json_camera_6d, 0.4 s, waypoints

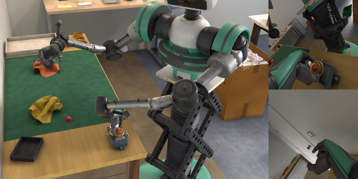R -326 -113 1303, 52 54 -66, -84 22 -49, 24, tips 15 20 124, 15 74 125, 6 44 75, -10 40 66, -21 39 59. L -78 180 1450, -1 84 54, -38 50 -78, 27, tips 15 -18 124, 16 -75 125, 6 -44 72, -10 -40 64, -21 -39 58. Base. Camera 983, 2 -85 -53
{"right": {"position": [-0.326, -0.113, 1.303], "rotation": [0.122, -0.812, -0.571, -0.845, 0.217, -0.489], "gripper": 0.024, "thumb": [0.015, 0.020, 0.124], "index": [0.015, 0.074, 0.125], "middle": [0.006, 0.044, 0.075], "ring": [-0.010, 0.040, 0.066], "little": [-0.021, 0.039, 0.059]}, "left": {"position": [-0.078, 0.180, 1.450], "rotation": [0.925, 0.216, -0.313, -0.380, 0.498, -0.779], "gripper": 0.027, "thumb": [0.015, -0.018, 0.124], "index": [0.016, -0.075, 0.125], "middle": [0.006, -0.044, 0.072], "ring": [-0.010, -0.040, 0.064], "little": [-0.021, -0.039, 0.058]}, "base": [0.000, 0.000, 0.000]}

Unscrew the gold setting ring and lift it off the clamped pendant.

{"right": {"position": [-0.325, -0.113, 1.302], "rotation": [0.123, -0.811, -0.572, -0.845, 0.217, -0.489], "gripper": 0.023, "thumb": [0.015, 0.021, 0.125], "index": [0.015, 0.074, 0.125], "middle": [0.006, 0.044, 0.075], "ring": [-0.010, 0.040, 0.066], "little": [-0.021, 0.039, 0.059]}, "left": {"position": [-0.076, 0.179, 1.448], "rotation": [0.889, -0.237, 0.392, 0.458, 0.492, -0.741], "gripper": 0.011, "thumb": [0.016, -0.033, 0.121], "index": [0.017, -0.060, 0.122], "middle": [0.006, -0.044, 0.067], "ring": [-0.010, -0.040, 0.059], "little": [-0.021, -0.039, 0.054]}, "base": [0.000, 0.000, 0.000]}
